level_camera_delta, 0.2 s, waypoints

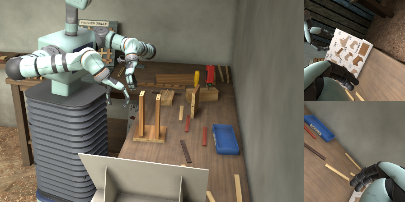R -125 570 1241, 0 100 0, 99 0 -15, 45, tips 13 10 104, 18 68 106, 4 68 105. L -71 607 1508, 32 94 -13, 21 7 97, 44, tips 13 -11 105, 18 -68 105, 3 -68 105. Base. Camera 893, 1 41 91, 100 -2 0

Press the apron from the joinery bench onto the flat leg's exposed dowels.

R500500500500500500499i500500500m500500500 L513502495501503518501t500500500i500499500m500500500 B500500500
